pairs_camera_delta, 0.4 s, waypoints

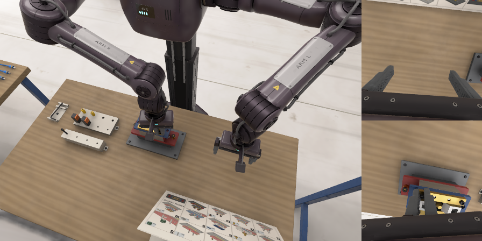R -78 43 789, 3 49 87, -100 -1 4, 9. L 178 119 714, 3 49 87, -95 -25 17, 110. Base. Camera 857, -3 -49 -87

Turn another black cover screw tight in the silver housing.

R: position x=-3 y=-1 z=+1 rotation rx=+1.0 ry=+16.2 rz=+28.7 grip=+15 | L: position x=+0 y=+0 z=+0 | base forward=+0 left=+0 turn_left=+0.0
